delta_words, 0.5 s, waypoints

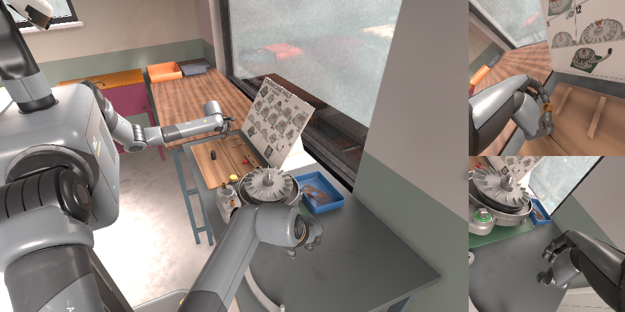R 118 573 390, 0 100 -2, 71 1 71, 30, tips 17 24 124, 26 70 125, 6 70 125, -13 40 67. L -97 670 1127, 1 100 0, -18 0 -98, 6, tips 17 -29 108, 25 -60 109, 6 -44 67, -13 -41 60. Base. Camera 702, -5 58 82, 100 8 0

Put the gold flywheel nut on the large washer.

R right 0 open 1t500500500i500500500m500500500r500500500 L right 60 up 54 near 162 cw 21 close 4t501498499i500503499m500500500r500500500 B500500500
